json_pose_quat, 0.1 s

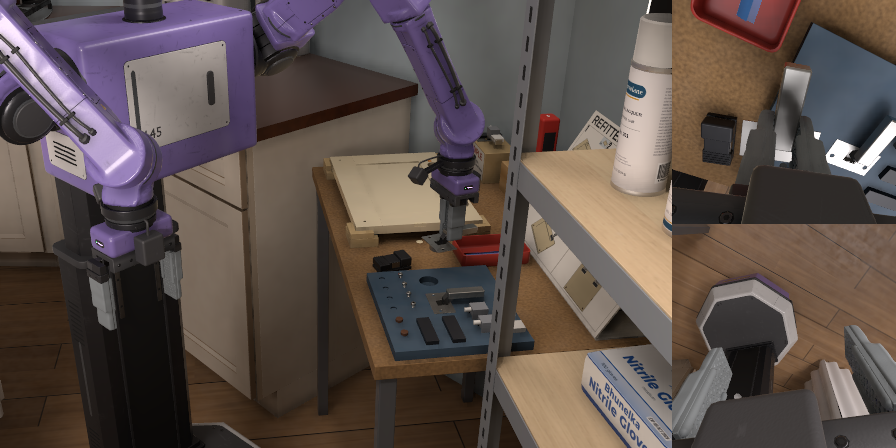R 341 -251 980, 0 0 -100, -1 -100 0, 94. L 413 384 880, 0 0 -100, 90 -43 0, 17. Base. Camera 1145 -757 1548, -60 67 -44, 74 67 1
{"right": {"position": [0.341, -0.251, 0.980], "rotation": [0.001, -1.000, 0.003, 0.002], "gripper": 0.094}, "left": {"position": [0.413, 0.384, 0.880], "rotation": [0.000, -0.847, -0.532, -0.002], "gripper": 0.017}, "base": [0.000, 0.000, 0.000]}

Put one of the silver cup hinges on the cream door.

{"right": {"position": [0.341, -0.250, 0.981], "rotation": [0.001, -1.000, 0.003, 0.001]}, "left": {"position": [0.375, 0.438, 0.907], "rotation": [0.002, -0.855, -0.519, 0.001], "gripper": 0.000}, "base": [0.000, 0.000, -0.001]}
